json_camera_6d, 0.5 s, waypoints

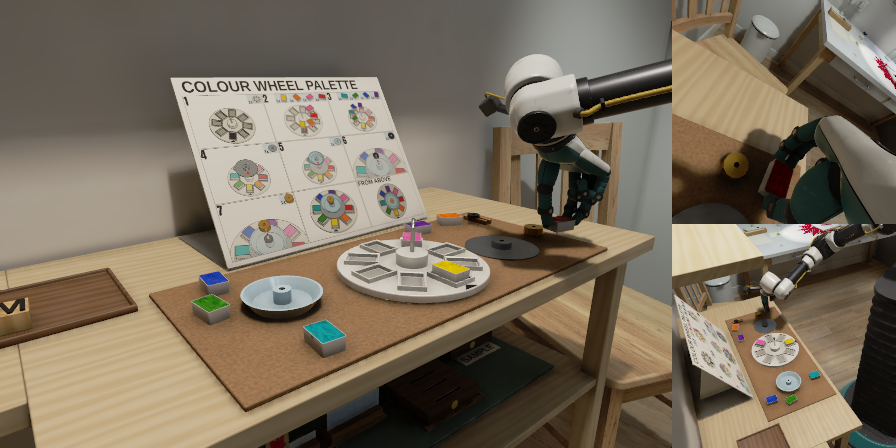R 352 -11 736, 0 95 30, 91 -12 40, 35, tips 15 22 124, 24 72 125, 6 72 125, -10 40 62, -21 39 56. Base. Camera 256, -1 -96 -29
{"arm": {"position": [0.352, -0.011, 0.736], "rotation": [-0.418, -0.271, 0.867, 0.908, -0.125, 0.399], "gripper": 0.035, "thumb": [0.015, 0.022, 0.124], "index": [0.024, 0.072, 0.125], "middle": [0.006, 0.072, 0.125], "ring": [-0.010, 0.040, 0.062], "little": [-0.021, 0.039, 0.056]}, "base": [0.000, 0.000, 0.000]}

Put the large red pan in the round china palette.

{"arm": {"position": [0.235, -0.014, 0.691], "rotation": [-0.523, -0.325, 0.788, 0.848, -0.102, 0.521], "gripper": 0.022, "thumb": [0.015, 0.026, 0.124], "index": [0.023, 0.069, 0.125], "middle": [0.006, 0.070, 0.125], "ring": [-0.010, 0.042, 0.058], "little": [-0.021, 0.040, 0.053]}, "base": [0.000, 0.000, 0.000]}
